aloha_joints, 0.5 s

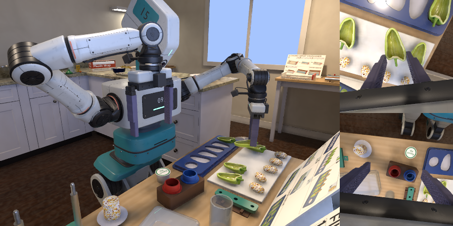R joints 151 48 -110 113 -43 100 -118, 310 -208 231, 0 0 -100, 0 100 0, 128. L joints 127 42 -119 101 -65 83 -100, 455 214 82, 1 0 -100, -49 87 0, 49. Torso joints 207. Base. Camera 777 -646 466, -64 71 -29, 74 67 -1
[2.212, 0.729, -2.073, 1.764, -1.126, 1.444, -1.746, 0.39, 2.644, 0.843, -1.923, 1.980, -0.755, 1.752, -2.056, 1.00, 0.207, 0.000, 0.000, 0.000]

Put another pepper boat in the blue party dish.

[2.382, 0.795, -2.187, 1.995, -1.069, 1.384, -0.740, 0.36, 2.644, 0.843, -1.923, 1.979, -0.755, 1.752, -2.055, 1.00, 0.206, 0.000, 0.000, 0.000]
